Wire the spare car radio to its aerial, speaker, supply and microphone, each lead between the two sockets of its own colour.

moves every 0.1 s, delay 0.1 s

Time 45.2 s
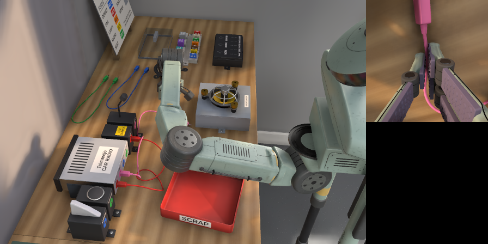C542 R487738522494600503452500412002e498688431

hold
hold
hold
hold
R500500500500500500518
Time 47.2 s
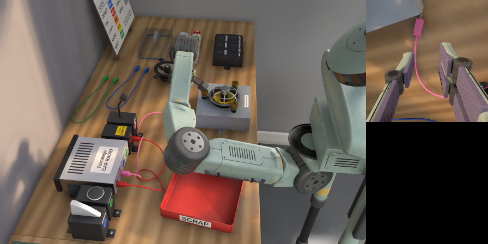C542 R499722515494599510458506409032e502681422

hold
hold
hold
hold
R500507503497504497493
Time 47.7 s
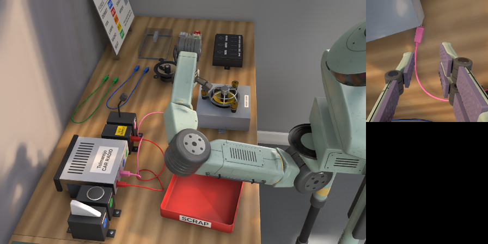C542 R501722514495599510459507409032e502681420

R501514507493507493500
R501519510490510491500
R501520510490511491500
R501520509491511491500
R501519508492509491500e497508524
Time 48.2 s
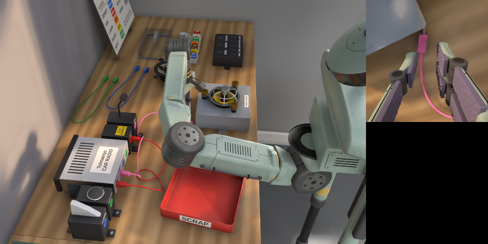C542 R501730518509600496446501416025e499685431

R501519505494507493500e500500516
R502517502497504496500e500500507
R502510500
hold
hold
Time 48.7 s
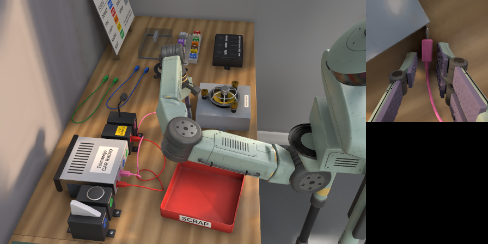C542 R502738520517598487439500421025e498687438

R500500500500500500475
hold
hold
hold
hold
hold
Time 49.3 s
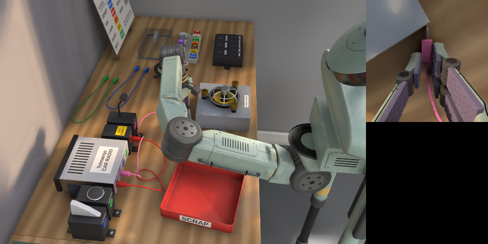C542 R502738520517598487439500421013e498687438

hold
hold
R497482498501497502500
R494465496502491506500
R493461493506482511500
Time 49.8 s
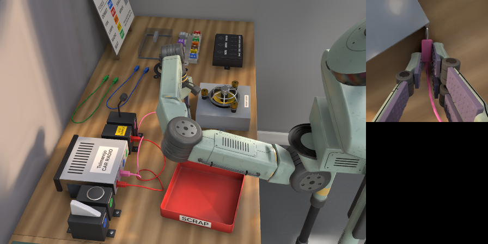C542 R501733519515598489442500419012e500683436

R493467491509473515500
R492475491511469515500e510483465
R493481492514468514500e506496467
R494487493515468512500e501509470
R493488492516467510500e504505471
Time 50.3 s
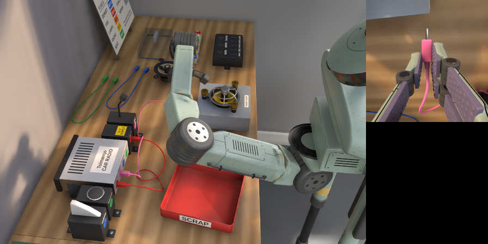C542 R497718515489599510489509401012e504676419

R493489492517466507500e502510474
R493491493517466504500e501511479
R491493493517466501500e504506481
R491494493516467498500
R491495492517465496500
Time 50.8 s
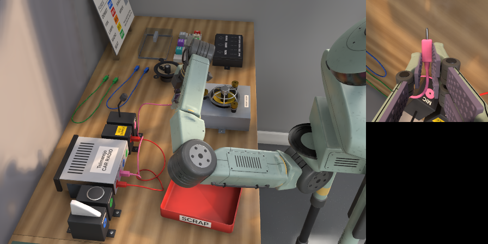C542 R493713511468591526547539421012e506679407

R491497493516465494500
R491499493515466492500
R490499493514466491500
R490500493514465490500
R490501494513465490500
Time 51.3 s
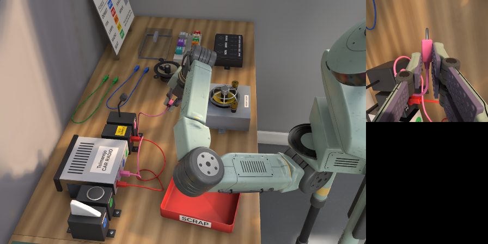C542 R488712507462588528584546472012e509678402

R490503494512465490500e501499499
R490503494512465489500e498503501
R490504494511465489500e492513505
R490505494510465490500e492511507
R489506494508464490500e496502507
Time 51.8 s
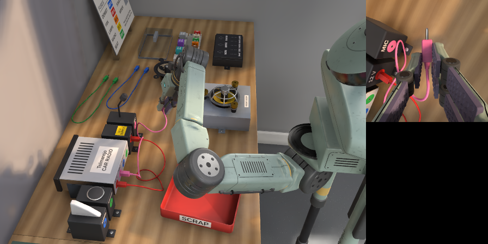C542 R483713504462589523587527540012e508680402

R489507494507464490500
R490509495506464490500
R489512495505463490500
R487515495503466491500
R486518496502470492500
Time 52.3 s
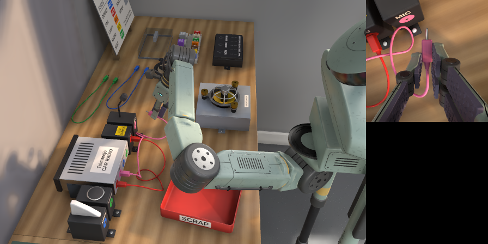C542 R477718501468594510543505590012e506679407

R487520498501479492500
R489520500500489492500
R493512500499496496500
R498504500
hold
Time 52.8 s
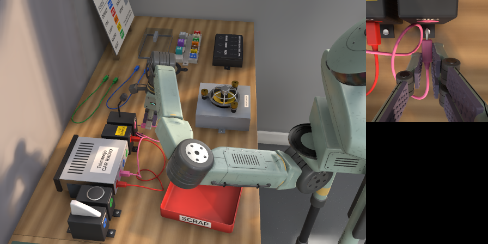C542 R471727500479598502512501599012e504682412

hold
hold
hold
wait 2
R498500501501500499500
R496500502
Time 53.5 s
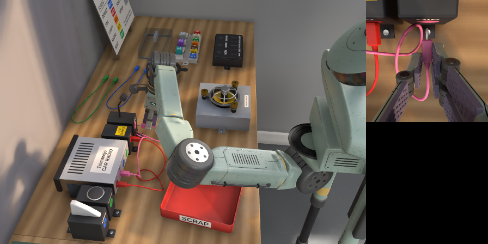C542 R471727500478598502512501599012e504682412

R495500502
R496501501
R495500501
R495500501
hold
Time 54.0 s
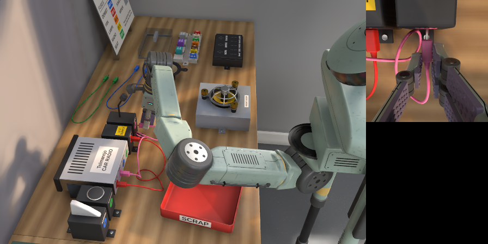C542 R469727500479598502512500599012e503682413

hold
R494501501501500502500
R490501501
R489501501500500503500
R487502502500500504500
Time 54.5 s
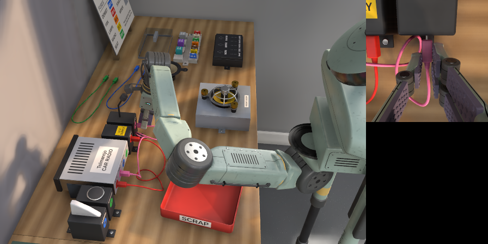C542 R467727501479598503511500599012e503682413

R488502501501500504500
R492501501
R496500500501500501500
R500500500500499498500
R501499500
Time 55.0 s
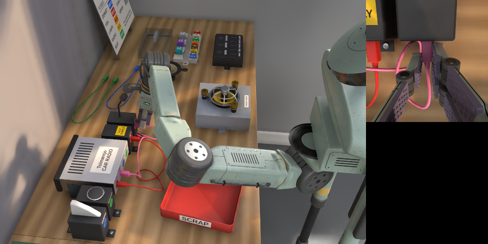C542 R466727501478597503512500599012e503682413

R501500500500500500500
hold
hold
R501500500500500500510
R501500500500500500509
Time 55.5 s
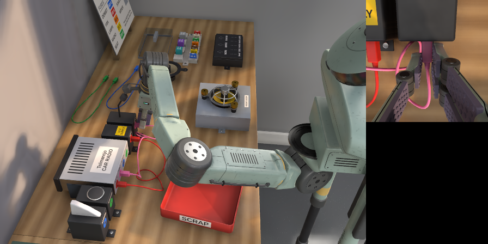C542 R466727501479598503511500599012e503682413

hold
hold
R501491502
R504475506502500501500
R507464518506501504511
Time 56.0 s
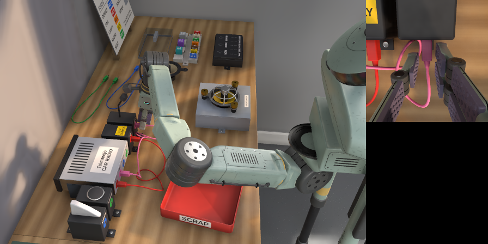C542 R466724501479598503511499599021e504680414

R507463533511501507500
R506468545514501509500e499495515
R505476548515501509500e493508518
R504483543514501508500e491515517
R502488533511501507500e494510512
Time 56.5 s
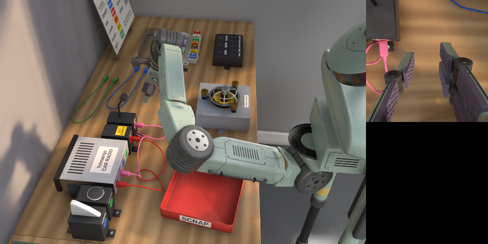C542 R469708519467592522514482597032e503678420

R501493520507501505500e497505506
R501497508
hold
hold
hold
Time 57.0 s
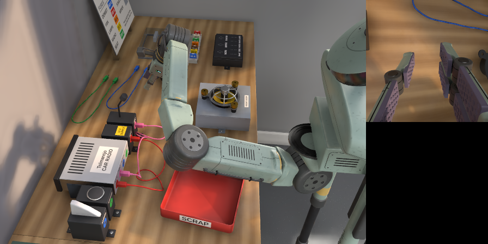C542 R470705529461586532517472595032e501681424

hold
hold
R499500500
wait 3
B501499500
B501495500
B502490500
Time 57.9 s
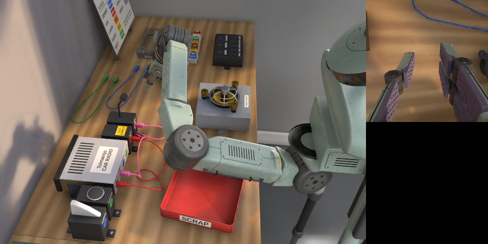C542 R470705529461586532517472595032e501681424

B503484500
B505479500
B505474500
B506471499
B507467499
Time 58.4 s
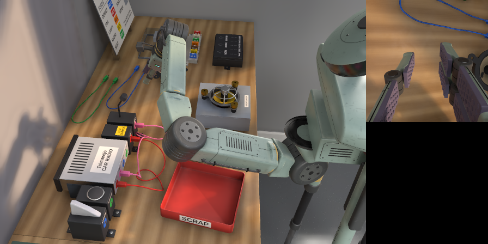C542 R469705540461586532517472595032e500681437

B508464500
B508461500
B508460499
B508458499
B508458500
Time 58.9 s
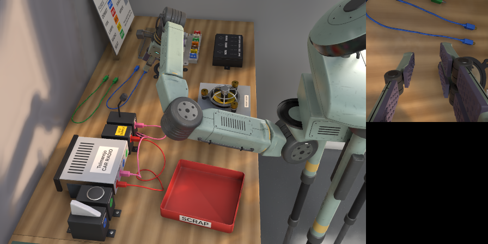C542 R467705562461586532517472595032e498681459

R500500499 B509458500
B509460499
B508460499
B507463500
B507466500
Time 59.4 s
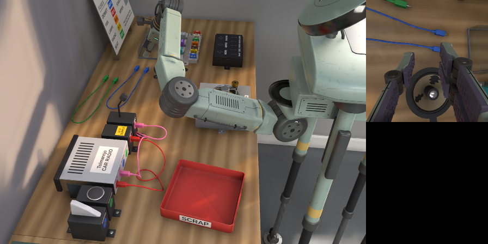C542 R465705583461586532517472595032e496681478

B506469500
B506473500
B505478500
B503484499
B502489500
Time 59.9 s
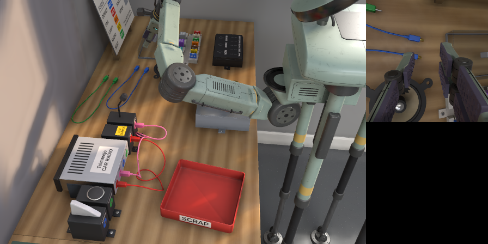C542 R464705599461586532518472595032e495681494

B501494500
hold
hold
hold
hold
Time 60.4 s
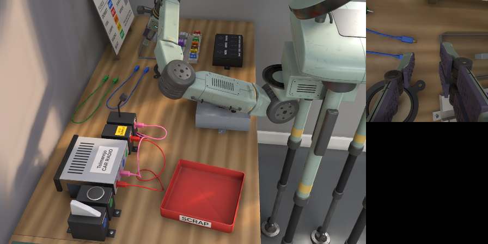C542 R464705602461586532518472594032e494681497

hold
R500502499496508503500
R501504498492517507500
R502505497489524509500
R502506496487527510500
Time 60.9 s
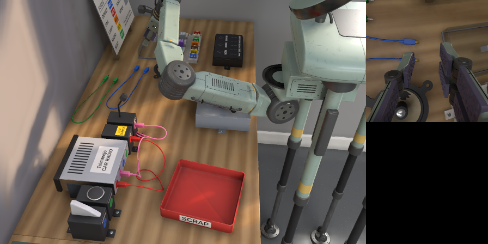C542 R464706602461586532535481592032e494681497

R501507496486529511500
R501507496486530512500
R501507495486530511500
R502507496486530511500
R502509497486531509500
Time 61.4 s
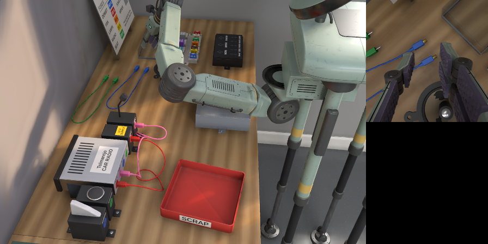C542 R465710600461586531579514560032e495682494

R501512496486531508500
R500515496486531506500
R501517496486531503500
R501518497487530501500
R500518497490526500500e495515503
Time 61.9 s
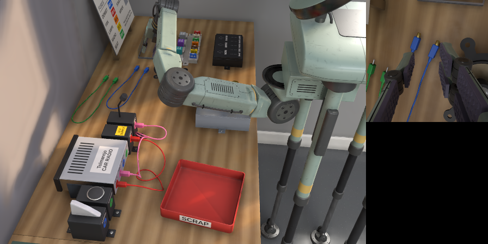C542 R465717598469590529595532501032e494685493

R500514498493520500500
R500510498495515500500
R500505499497508500500
R500502500
hold
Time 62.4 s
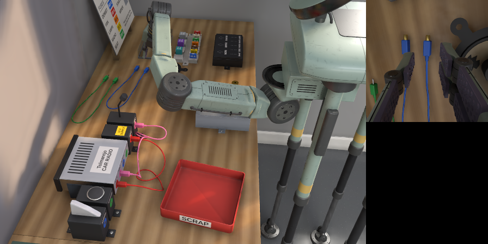C542 R465723597477593527591530471032e492690494

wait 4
R501499500
hold
R500500500
hold
hold
R496506499499501495493
R492513499498502490500
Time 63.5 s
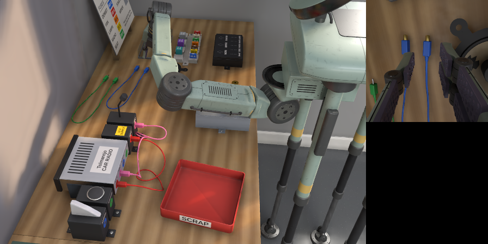C542 R465723597477593528591531471032e492690494

R490518499497502487500
R489519498496503486500
R489520499497503487500
R491519500498502489500
R495517501498501493500
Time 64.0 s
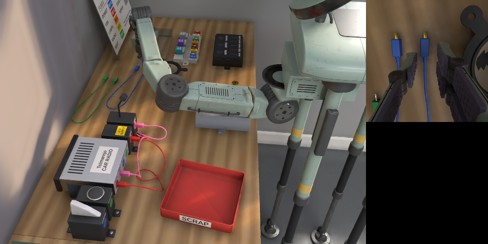C542 R460733596503597523594505465025e490698502

R498514502499500496500
R499509501
hold
hold
R500500500500500500475
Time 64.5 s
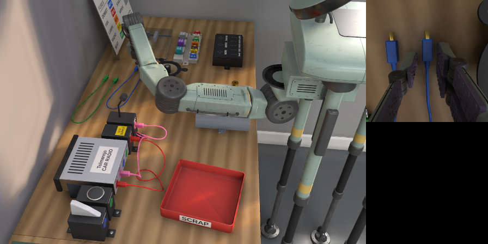C542 R459738597509597522594499465025e489700503

hold
hold
hold
hold
hold
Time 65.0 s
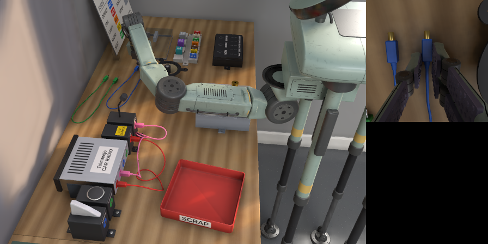C542 R459738597509597522594499465012e489700503

hold
hold
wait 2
R500483496500499502500
R500465490500498505500
R500454479501493513500
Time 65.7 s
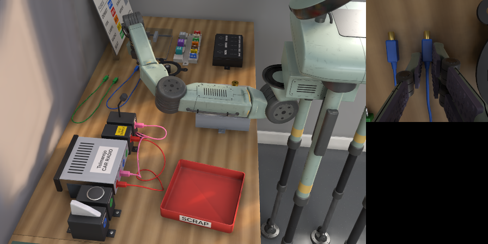C542 R459733596506597522594502466012e490696501

R500455470502488520500
R500461459504484526500
R500470453506481526500e524480439
R501483447506480517500e524492444
R504492442505479507500
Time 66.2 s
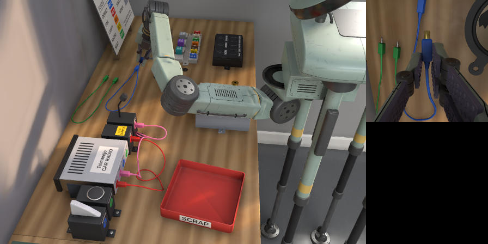C542 R459714578465591524592538490012e498684479

R513497442504478499500
R523500442504478496500
R529501445504479495500
R530501446504479495500
R528500445504478495500
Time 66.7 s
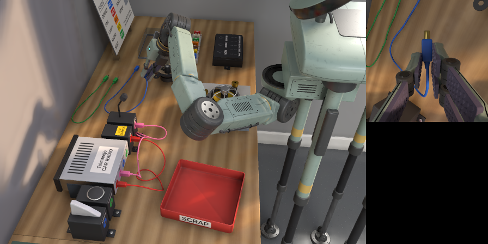C542 R470711544454587514585540534012e518684448

R525500443504478496500e537508465
R518501441504478496500e539511467
R511501438503477497500e541511469
R503500437502477498500e549498474
R497500438502477498500e551492478
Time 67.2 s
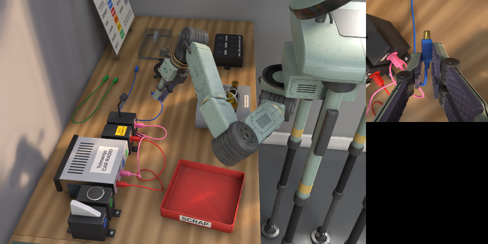C542 R479711515454589503568533566012e536688433

R494499438503478499500
R493499437504478501500
R494499439507479502500
R494497440510481503500
R494495444514484503500
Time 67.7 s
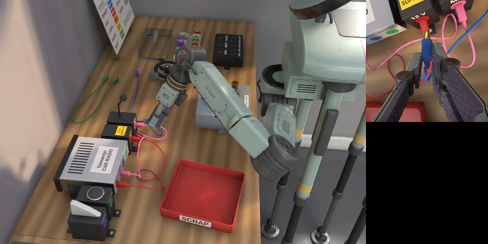C542 R477711481455589492534526590012e560691423

R495494450516487504500
R497495461514491503500
R498496473511494502500
R498497487506496501500
R499499496
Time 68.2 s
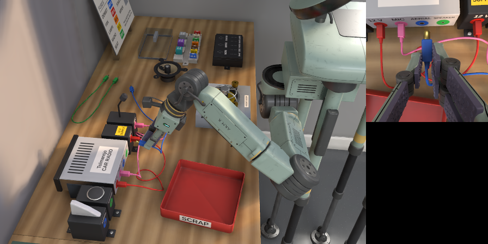C542 R475708457451587505513502599012e573704419

R500500500500500501500
hold
hold
R493514501499500492500
R486528501498500484500
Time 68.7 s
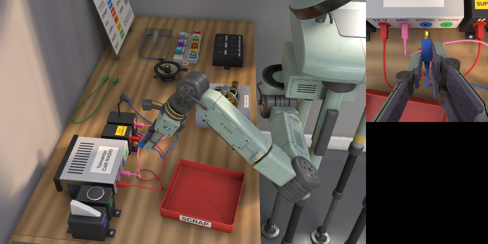C542 R475708456450586506512500599012e574704419

R482534501498500482500
R482534501498500483500
R486529501499500489500
R490521502499500495500
R496510501
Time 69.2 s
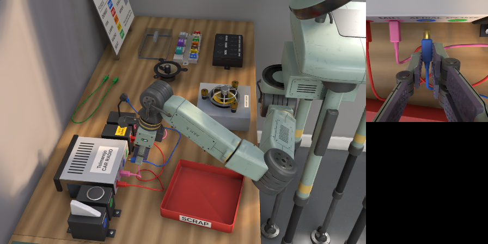C542 R467725456476597504512499599012e558700422

R499503500
hold
hold
R498499499
R496499499
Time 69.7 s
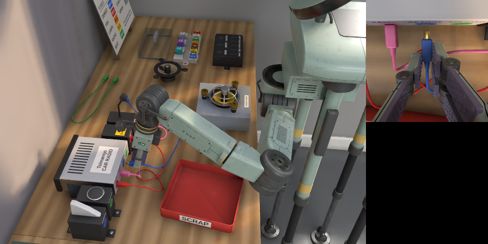C542 R465727457477597503512500599012e557701422

R495500500
R495500501
R494500501
R495500500
R497500500501500501500
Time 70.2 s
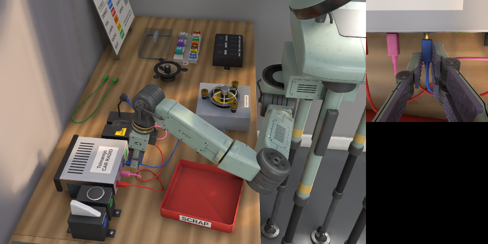C542 R463727457478597503512500599012e555701423

hold
R498500500500500501500
hold
hold
R495500500500500502500
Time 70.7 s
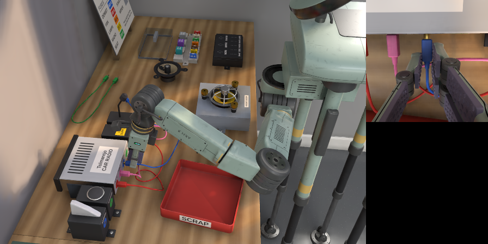C542 R463727457478597504513499599012e554701423

R492501501500500503500
R490501501501499504500
R488501501501499504500
hold
hold
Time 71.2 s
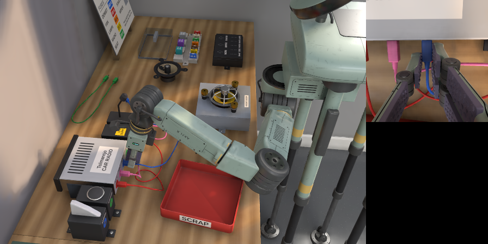C542 R461727457476597504513499599012e554701423

R497500500500499501500
R501499500499499499500
hold
R501500500
hold
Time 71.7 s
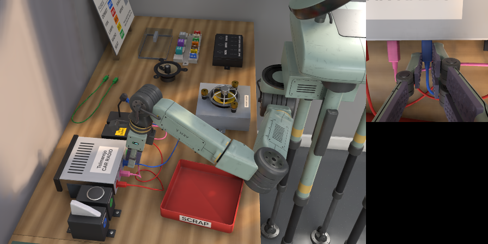C542 R461727457477597503512500599012e553700423

hold
R501500500500500500510
R501500500500500499509
hold
hold
R502491501500501501500
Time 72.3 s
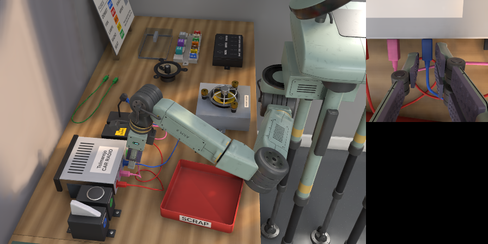C542 R461727457477597503512500599021e553700423

R506476503499501502500e507481501
R513467513495502505511e514469502
R520468528489505511500e520471501
R524477542487508513500
R523487551488511511500
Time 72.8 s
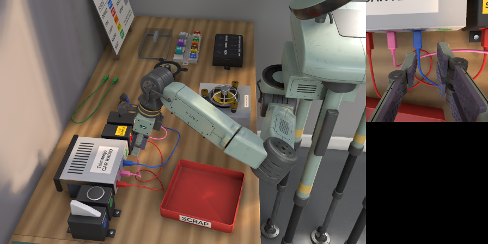C542 R467715463469595496516509598028e559690424

R520495556492513508500
R516498557497513504500
R513499558499514501500
R512500561500515499500
R508500561501516499500
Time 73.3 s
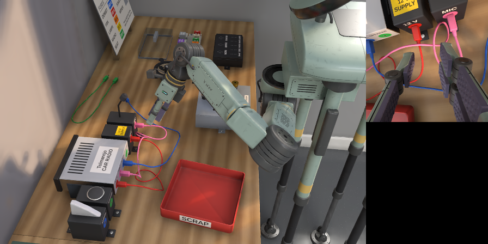C542 R477711493455589493535525590032e555683427

R503500561502516500500
R492500560501516500500
R479501555500516501500
R469504549500515501500
R463510544499514501500
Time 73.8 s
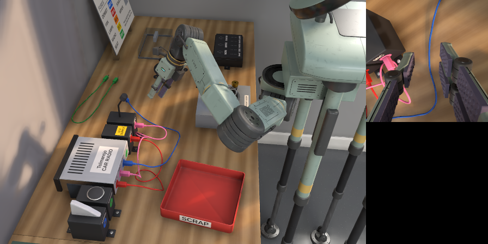C542 R474712525455589506560525576032e534676439

R461516541499513501500e460510529
R464520535499511500500
R471520527499509500500
R479517520500507500500
R486511512500504500500
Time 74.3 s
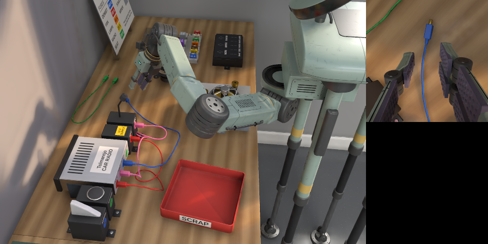C542 R456720545457589513575527560032e515680454

R494505504
hold
hold
hold
hold
